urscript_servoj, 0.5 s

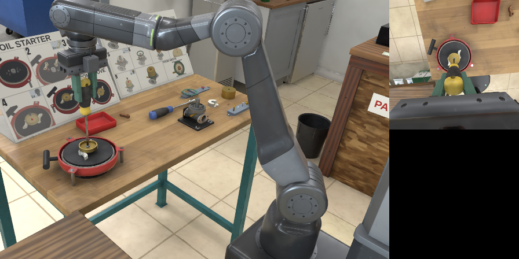R joints -33 35 49 0 95 -146, 574 261 229, 1 0 -100, -1 -100 0, 31. Torso joints 385. Base. Camera -216 750 669, 56 -66 -50, -73 -68 8
servoj([-0.5840, 0.6130, 0.8570, -0.0026, 1.6622, -2.5519])
rq_move(182)
set_torso([0.385])
set_base([0.000, 0.000, 0.0000])

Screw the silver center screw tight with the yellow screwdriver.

servoj([-0.5876, 0.6314, 0.8367, 0.0006, 1.6735, -1.3987])
rq_move(204)
set_base([0.000, 0.000, -0.0002])
